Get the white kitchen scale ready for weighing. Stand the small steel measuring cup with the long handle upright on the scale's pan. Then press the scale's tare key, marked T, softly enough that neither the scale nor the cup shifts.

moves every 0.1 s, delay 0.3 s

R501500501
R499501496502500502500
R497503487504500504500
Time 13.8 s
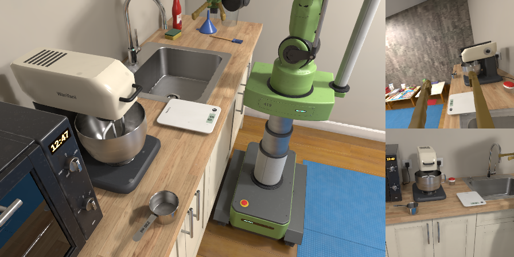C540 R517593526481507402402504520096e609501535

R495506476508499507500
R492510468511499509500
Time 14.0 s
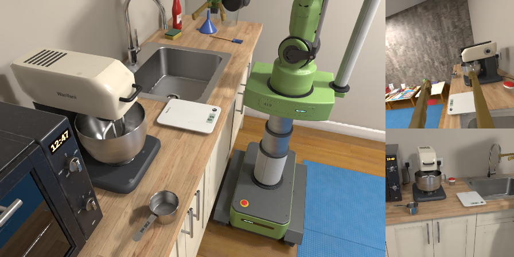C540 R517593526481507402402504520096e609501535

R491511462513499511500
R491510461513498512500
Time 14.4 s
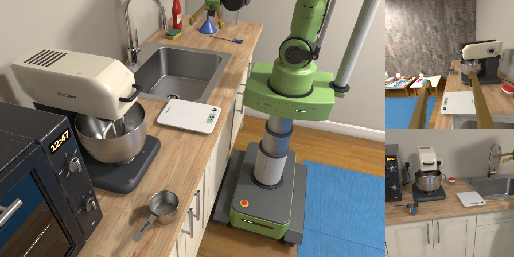C540 R514597513481518404402490517096e616501530

R492510462513497513500
R493510462512497512500
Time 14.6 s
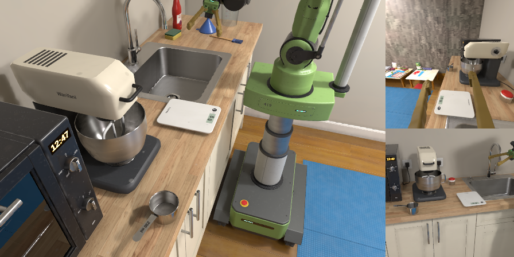C540 R512599504481526405403479513096e622501527

R493510463512496512500
R492509464512495513500
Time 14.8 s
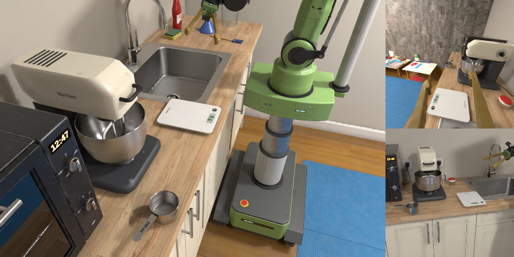C540 R510602495481534408405469508096e627502527

R493509464512494513500
R494509465511493512500
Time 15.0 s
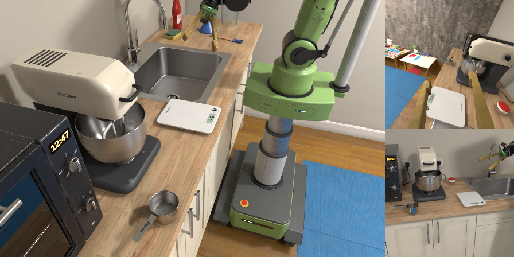C540 R508604486481541411408460501096e632502528

R494508466511493512500
R494508466510493513500
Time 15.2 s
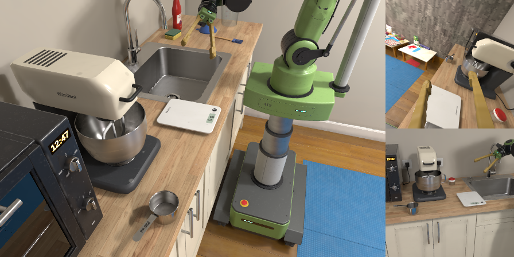C540 R506607477481547414413451493096e635503530

R495508466510492513500
R495507468510491512500
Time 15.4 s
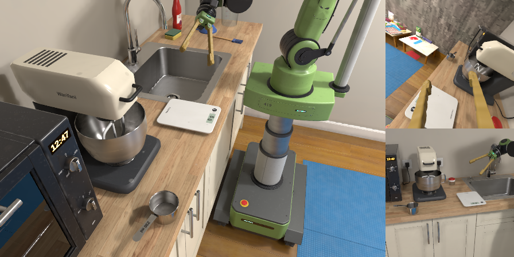C540 R505609469481553417418445483096e636503532

R496506468509490512500
R496507468509490512500
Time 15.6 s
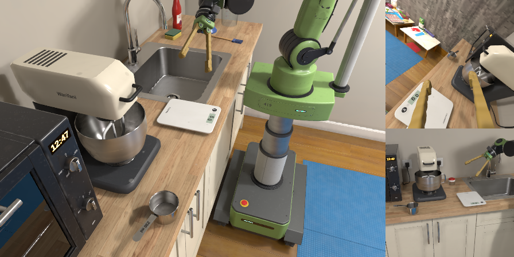C540 R504611461480558421425439474096e635503535

R496507469509490512500
R497506469508490512500
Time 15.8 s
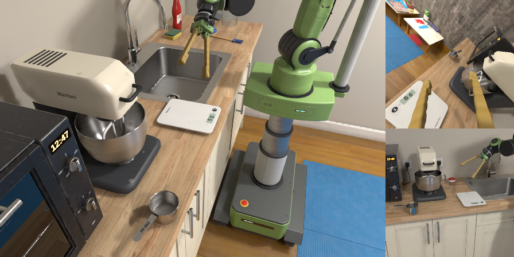C540 R503613454481562424433435464096e633502536

R497505469508489511500
R497505470508489511500
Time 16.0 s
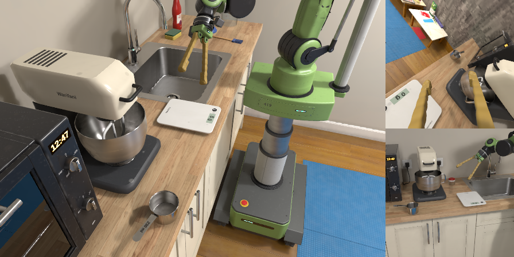C540 R502615446481566427443432454096e629502537

R497505469508489511500
R498505469508488511500
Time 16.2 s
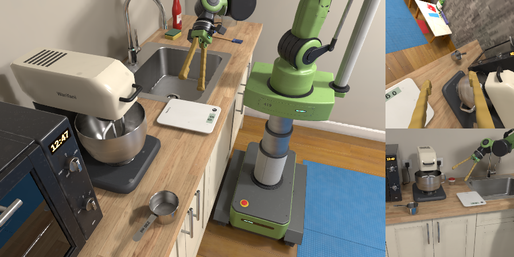C540 R501616439480569430453431445096e626501537

R496505468508488511500
R495505467508488510500
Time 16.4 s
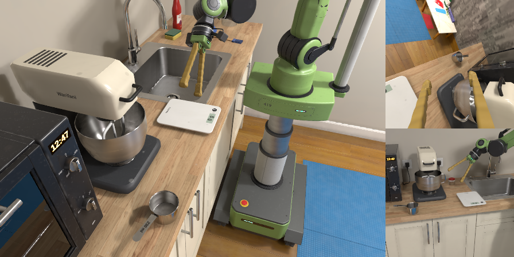C540 R500618432480572433464431437096e621501536

R495504468507488510500
R494505467507487510460
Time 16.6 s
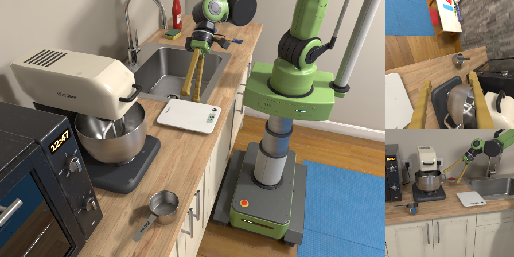C540 R500619424480574436476433430096e617501535

R494506468508487510460
R493506468508487510460
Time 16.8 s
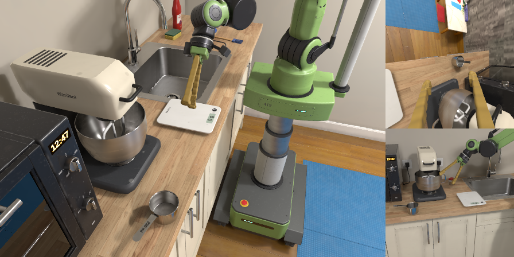C540 R499621417480577439488436424096e612501532

R493506468507487510500
R492507469507487509463
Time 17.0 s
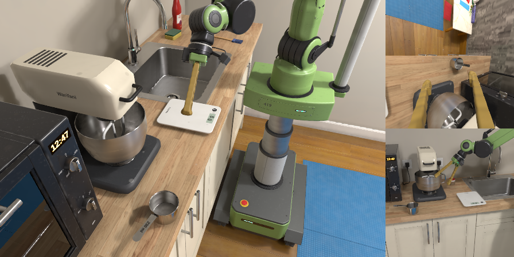C540 R497622409480579442501441420096e607501528

R491507470507487509500
R490508470507487510500
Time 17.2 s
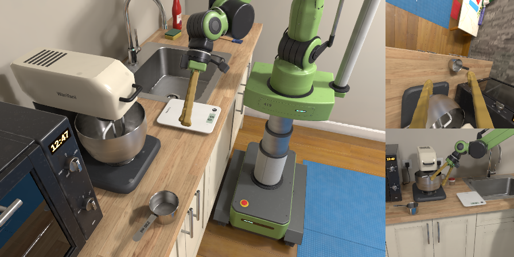C540 R496624401479581445514446417085e602501523

R490509471507487510500
R489509472507487509500
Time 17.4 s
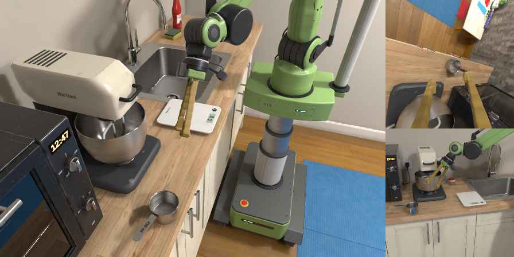C540 R494626394479582447526453416067e597502518

R488510472507486509500
R488511473507486509500
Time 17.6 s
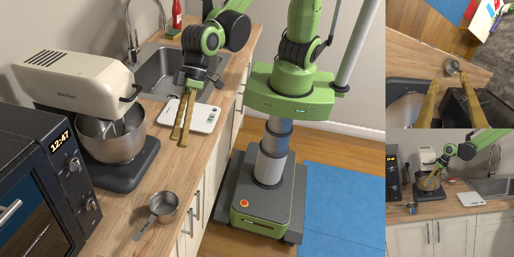C540 R491628387478584450538460416052e593504512

R488512474507487509500
R487512474507487509500
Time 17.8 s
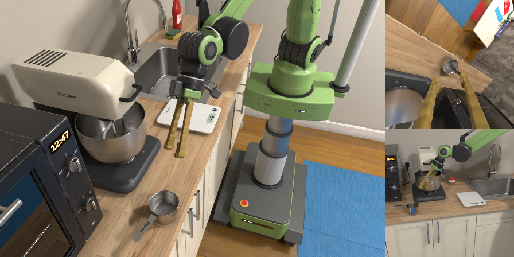C540 R489630381477585452549468419052e588506507

R486513474507486509500
R486514474507486508500
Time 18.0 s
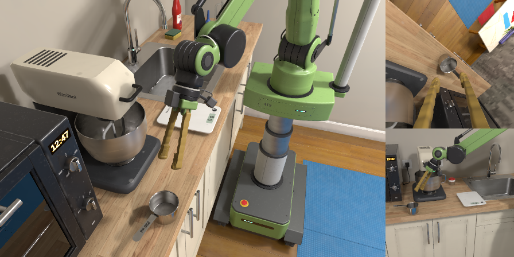C540 R486633374476586455559476423052e584508501

R485516474507486508500
R484519473507486508500
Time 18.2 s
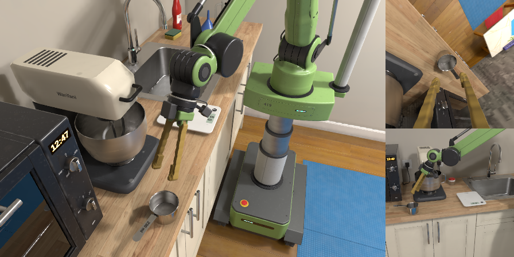C540 R483637368474587457569485429052e580511495

R486520476506489506500
R489518483504493504500
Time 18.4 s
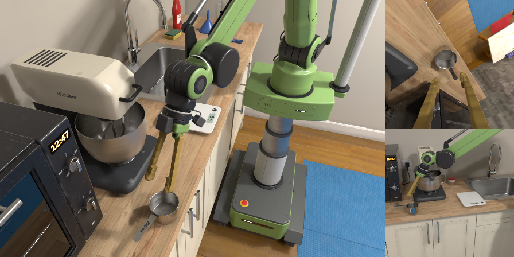C540 R480640362474587459577493436052e576514489

R494511491501497502500
R497504498500499501500
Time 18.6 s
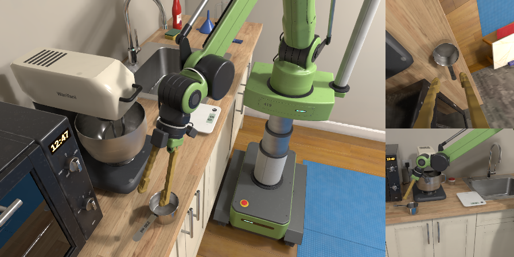C540 R476645356473588461583501444052e572518482

hold
hold
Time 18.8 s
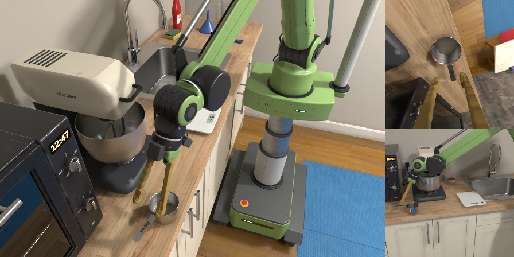C540 R474649352473588462585504448052e569522477

hold
hold
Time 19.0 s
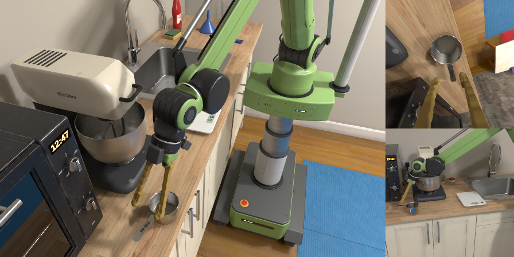C540 R474650352472588462586505449052e568523476

R501498501
R501497502
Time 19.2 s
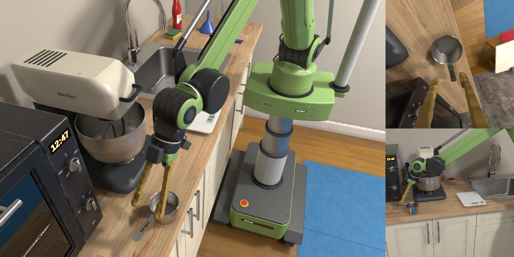C540 R474650352472588462586505448052e568523476

hold
hold
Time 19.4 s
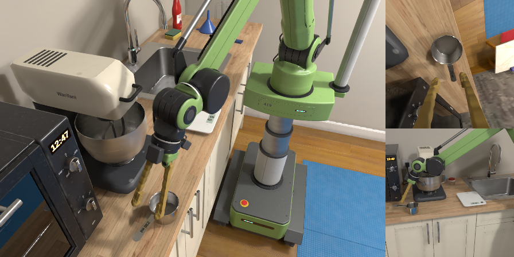C540 R474650352472588462586505448052e568523476

hold
R501505499
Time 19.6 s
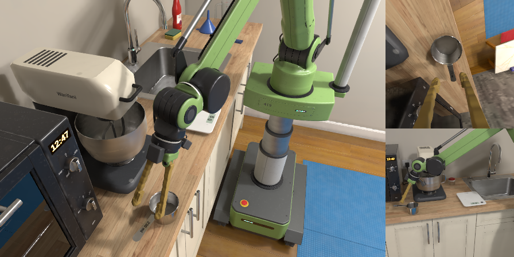C540 R474649352472588462586505448052e568523477

R501513496
R498519493500499500500
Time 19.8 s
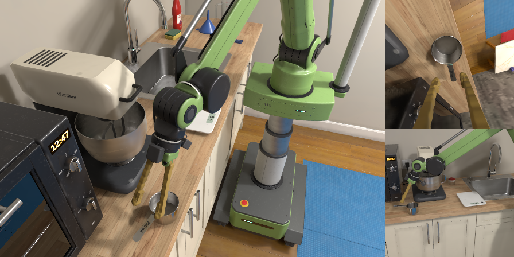C540 R474649352472588462586505448052e568523477

R496520493
R496517494
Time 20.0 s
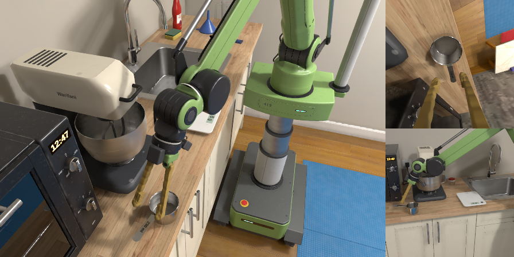C540 R474651352472588462586505448052e568523476

R496513495500500500460
R497510496500500500460
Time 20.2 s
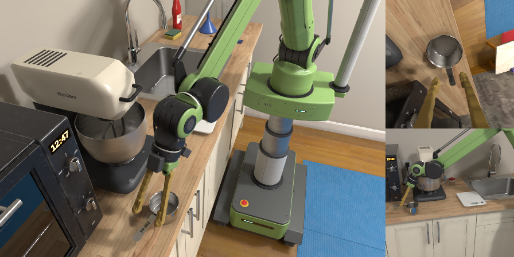C540 R473656350472588462586505449052e566525474

R497507497500500500460
R499503499
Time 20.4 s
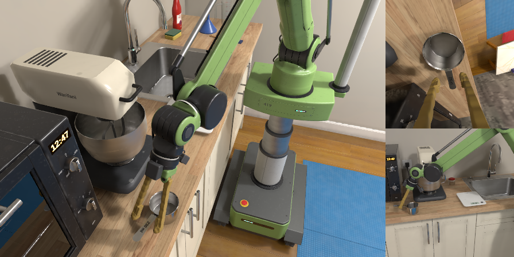C540 R473660348472588462586505449052e564528471

R500500501500500500460
R500499501500500500461
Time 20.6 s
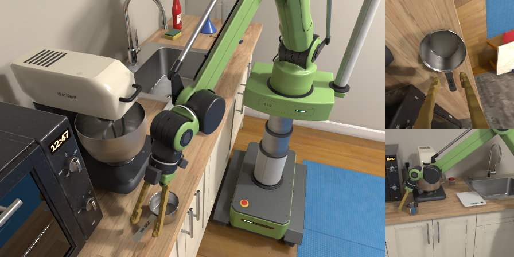C540 R472662347473588462586505449050e563530469

hold
hold
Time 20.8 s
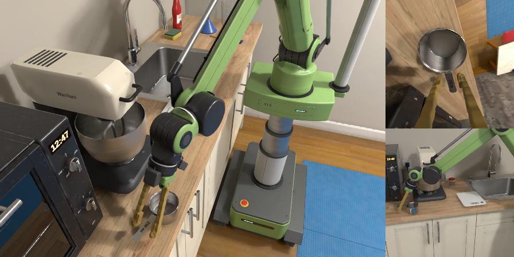C540 R471663347472588462586505449035e563530468

hold
hold
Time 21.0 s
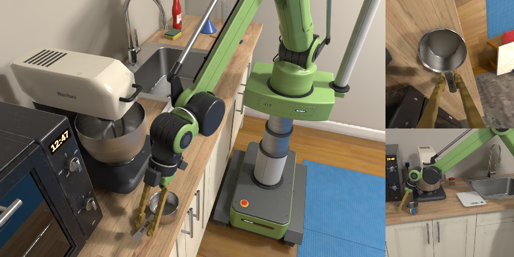C540 R471663347472588462586505449017e563530468

R501490503
R502481506500501500500
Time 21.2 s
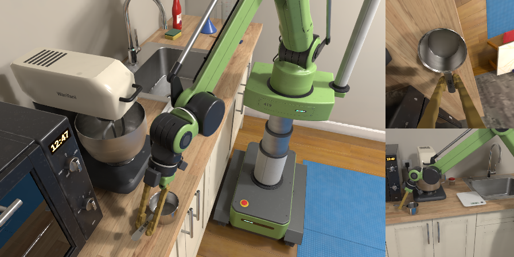C540 R471663347472588462586505449014e562530468

R504476515500502500500
R507475525500503500500
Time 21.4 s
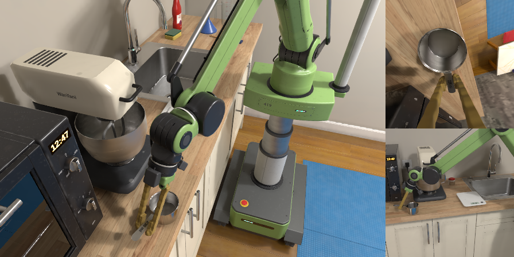C540 R471663347472588462586505449014e562530468

R511476537500504500500
R514478545500505500500
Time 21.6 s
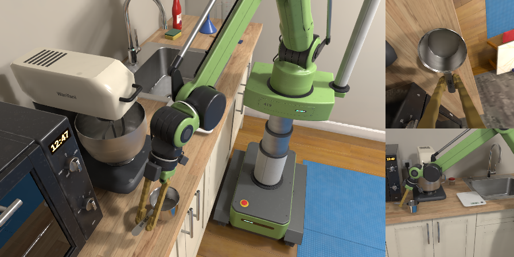C540 R472658349472588462585505448014e564528470

R515483550500506500500
R515487552500506499500
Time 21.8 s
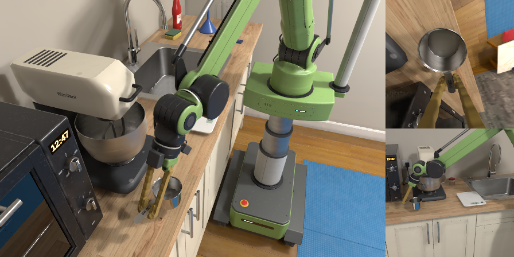C540 R474653355471588463584505446014e567524475

R514490553501506499500
R513491554501506500500
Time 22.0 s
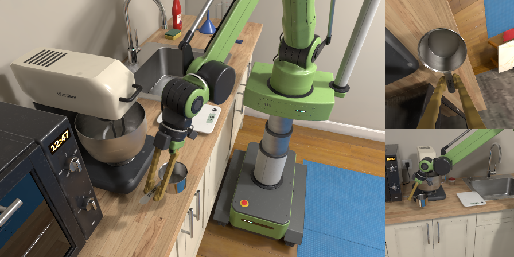C540 R477649366469588464582505443014e572518482

R513492554501505500500
R512494554501505500500
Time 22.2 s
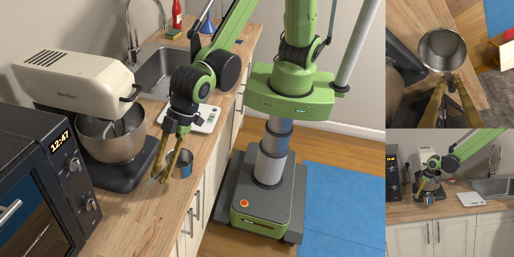C540 R480646377468588465579504439014e577513490

R509495554501505500500
R506495555501505500500
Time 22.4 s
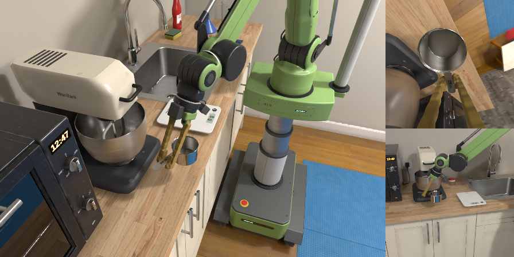C540 R483645389467588466576505436014e581509498

R502494556500505499500
R499494556500505499500
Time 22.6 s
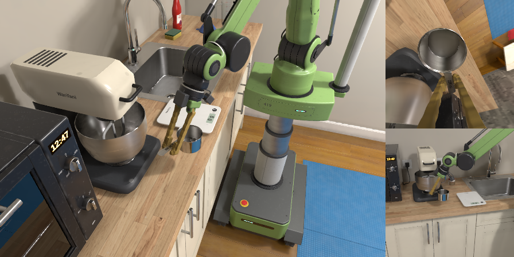C540 R486644401465588468574505433014e586506505

R495495556501505500500
R491496555501506500500
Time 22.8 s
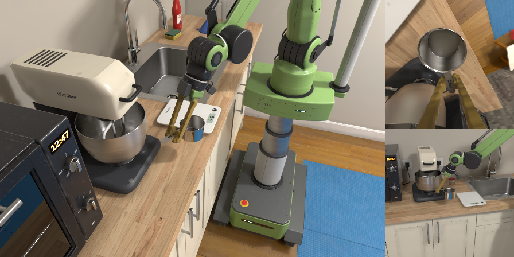C540 R487643413464588469572504430014e591504512

R488499555501506500500
R486504554501506500500
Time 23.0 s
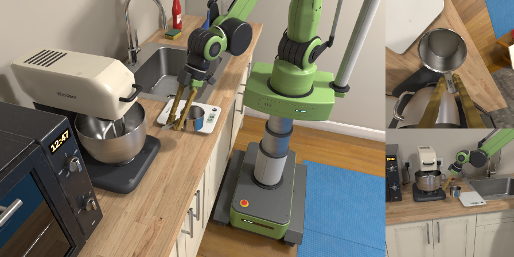C540 R486642425464588470569503428014e595503518

R485512551501507500500
R486518546502506500500
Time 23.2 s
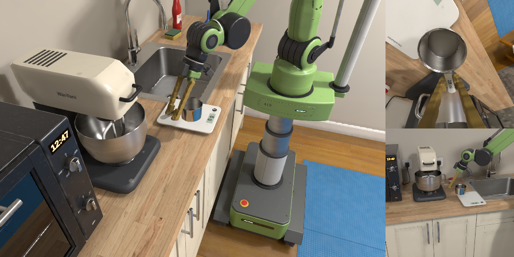C540 R484641437463588471566503425014e599502522

R489521531502504500500
R494520517501503500500
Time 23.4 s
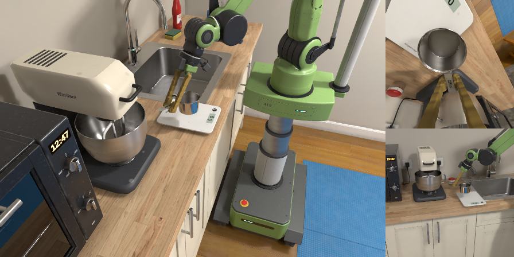C540 R481643449461588473563503422014e601501525

R497512508
R499503503
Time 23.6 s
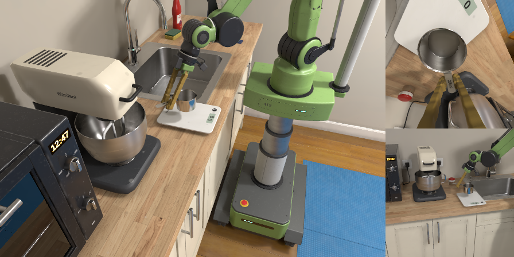C540 R478648458460588475559504420014e599501525

hold
hold
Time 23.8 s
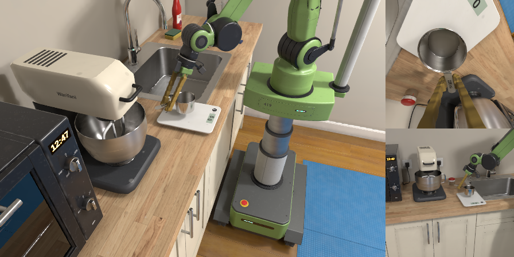C540 R477652460459588476558504418014e595502524

hold
hold
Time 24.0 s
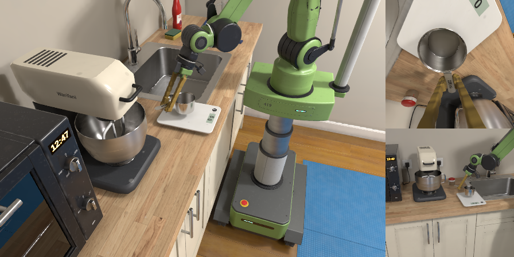C540 R477652461460588476558504418014e594502523

R500505501
R500512501
R500512501
